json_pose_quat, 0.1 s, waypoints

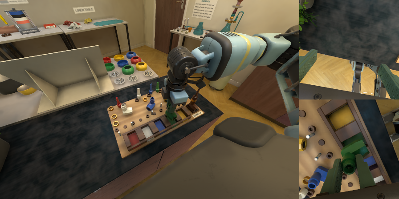R 413 -249 117, 0 -1 -100, -96 28 0, 25. L 437 271 262, 0 0 -100, 0 -100 0, 110. Base. Head -29 48. Camera 221 -38 467, 59 -32 -74, -48 -88 0
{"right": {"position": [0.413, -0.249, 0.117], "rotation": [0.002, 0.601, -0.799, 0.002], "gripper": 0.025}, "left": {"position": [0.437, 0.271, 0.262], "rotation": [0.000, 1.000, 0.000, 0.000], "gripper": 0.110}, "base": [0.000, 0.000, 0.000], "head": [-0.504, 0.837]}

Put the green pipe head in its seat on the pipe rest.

{"right": {"position": [0.408, -0.252, 0.115], "rotation": [0.003, 0.577, -0.817, 0.002], "gripper": 0.000}, "left": {"position": [0.438, 0.272, 0.261]}, "head": [-0.493, 0.836]}
